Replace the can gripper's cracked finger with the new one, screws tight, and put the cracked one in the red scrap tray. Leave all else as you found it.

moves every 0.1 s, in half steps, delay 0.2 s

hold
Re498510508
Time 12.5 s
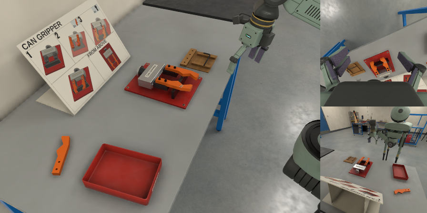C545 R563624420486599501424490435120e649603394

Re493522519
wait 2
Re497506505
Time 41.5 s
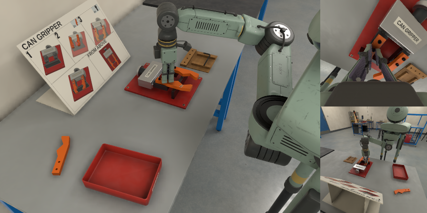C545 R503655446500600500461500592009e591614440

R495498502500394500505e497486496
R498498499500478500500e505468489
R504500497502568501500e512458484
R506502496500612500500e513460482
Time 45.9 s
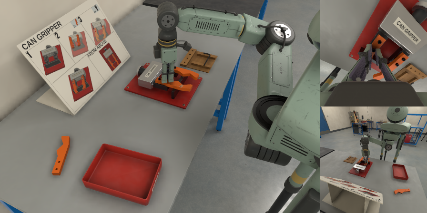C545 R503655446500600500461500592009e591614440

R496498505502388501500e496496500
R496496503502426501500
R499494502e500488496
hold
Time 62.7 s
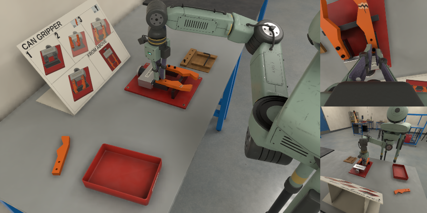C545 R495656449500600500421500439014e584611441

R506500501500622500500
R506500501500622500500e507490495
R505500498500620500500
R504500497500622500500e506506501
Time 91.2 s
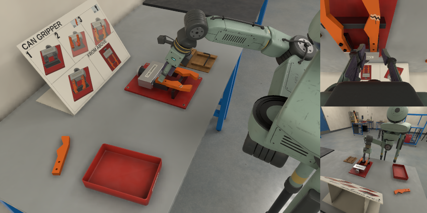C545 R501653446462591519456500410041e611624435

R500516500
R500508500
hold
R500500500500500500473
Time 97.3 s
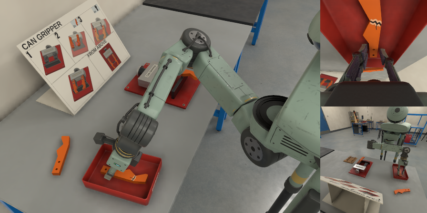C545 R460668354460591512471500404033e523612429

R500430500
R496416500494510499512
R489414504485524499500e509468491
R483436503478540500500
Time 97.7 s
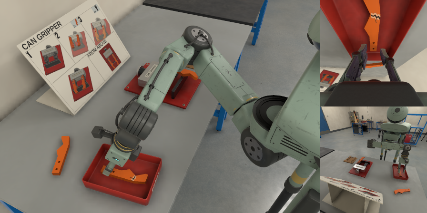C545 R460657354460591512470499405041e524608428

R479468503471554501500
R476492504467560500500
R475502506466562497500e499504502
R478502505466564497503
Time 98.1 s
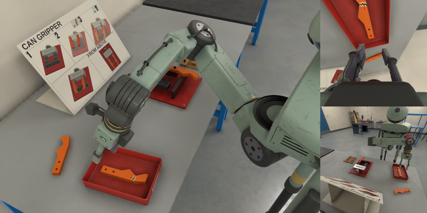C545 R457646354463592507441483421045e524606427

R478500505468564498500
R476500504469564496503
R476502504469564494500e496500498
R478502505470564492500e499496497
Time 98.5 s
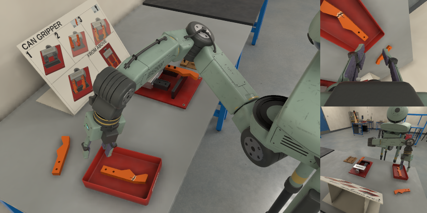C545 R452646356467594501412470462049e523607427

R478500505470564492500e497500496
R476500504471564491500e495502497
R476500504472564489503e493500497
R478500505472564489500e494498495
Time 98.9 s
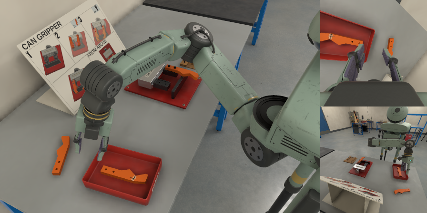C545 R447646356471596494405472514049e522607426

R478500505475566488500
R477500507476566486500
R476500504476564486500e484516497
R476500504475564483500e479528497
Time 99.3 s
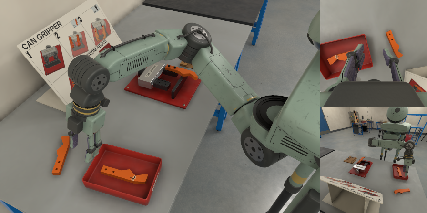C545 R442646358476596488422488561052e521607425

R476500504477564482500
R478502505478566481503
R478500505478566481500
R478500505479564479500e491494491
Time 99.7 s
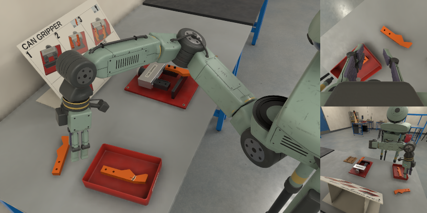C545 R436646359481596481459509591052e517610424

R475500506481564480500e492488489
R476500504482564478500e490492489
R476500504483566476500e488496488
R478500505484564474500e487494485
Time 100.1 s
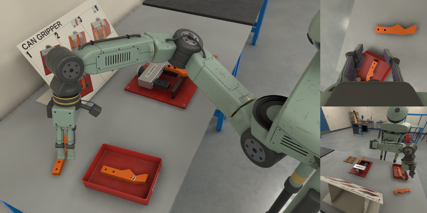C545 R431646360486596474515528595055e515609421

R478500505484564474503e487494485
R478500505486562473500e487496485
R477500507486564473500e485498486
R476502504487562472500e485494481
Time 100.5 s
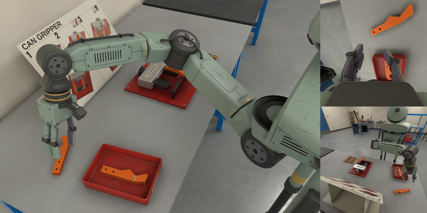C545 R427646361490594469557531576056e511608418

R476500504486562469500
R476502504488562470500e477512482
R478506505489564468500e476524486
R480524504491556469503
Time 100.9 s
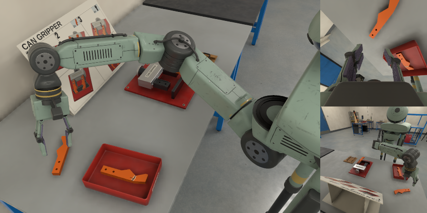C545 R421646362496592462593518533058e507608414

R483548503492546474500
R488556501496530485500
R495546502499514493500
R499526502
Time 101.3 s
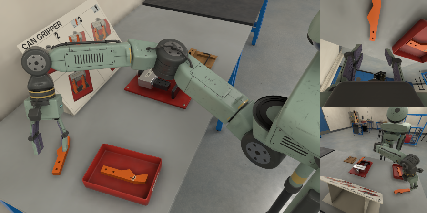C545 R417653362499591458600501501061e503614413

R500512500
hold
R500500500500500500500
hold
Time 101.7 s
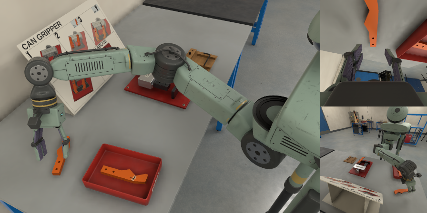C545 R417658362499591458600499497061e503616413

R500506500500500500491
R500520500
R499532502500502500482e505510509
R498540504e505510509
R499536502501500503488
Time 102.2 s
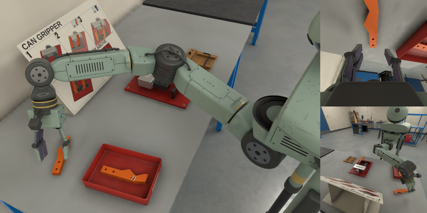C545 R417661362499591458600499497053e504618414

R500532500
R500520500500500500500
R500508500
hold
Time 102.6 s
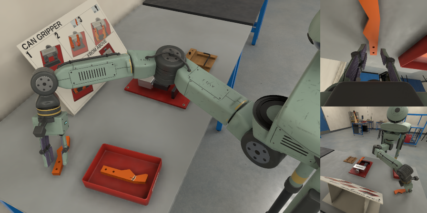C545 R417668363498591458600500497037e504620416

R500500500500500500473
hold
hold
hold
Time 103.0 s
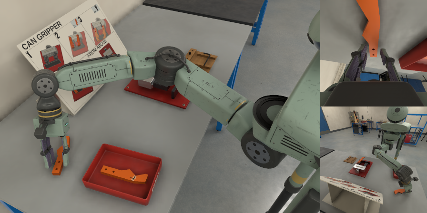C545 R417669363499591458600500496031e504620416

hold
hold
hold
hold
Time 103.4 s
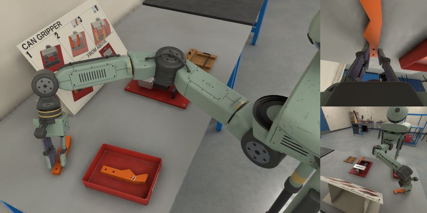C545 R417669363499591458600500497021e504620415

hold
hold
R500486500
R500470500
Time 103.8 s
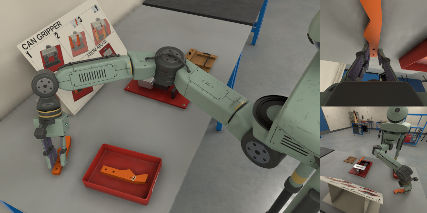C545 R417669363499591458600500497021e504620415

R500444500
R502420501
R506402505503494504500e505452485
R513400511504484511500e510448489
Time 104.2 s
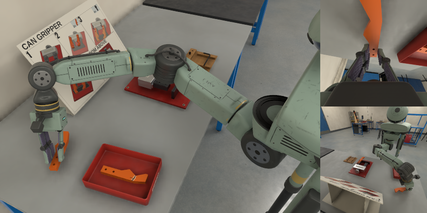C545 R417658363499591458600500496021e504616414

R525430526506464520500e525468512
R539470539509448527500e541488535
R546494547512440530500e548500548
R546498547512438530500e546508547
